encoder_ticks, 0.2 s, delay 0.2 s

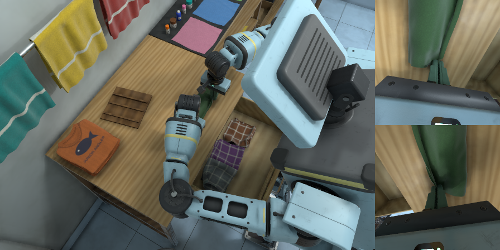R joints 108 35 -83 102 80 -93 -22, 508 -148 817, -1 -1 -100, 100 -3 -1, 3. L joints 109 21 -84 93 79 -92 -20, 514 57 816, 0 0 -100, -100 3 0, 2. Torso joints 348. Base. Camera 263 494 1811, 24 -41 -88, -87 -48 -2
3280,2441,1108,3205,2957,994,1799,3,3289,2281,1097,3109,2944,996,1822,2,348,0,0,2048

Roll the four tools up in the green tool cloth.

3287,2443,1095,3210,2962,1004,1804,18,3295,2283,1085,3114,2950,1005,1827,18,350,0,0,2048
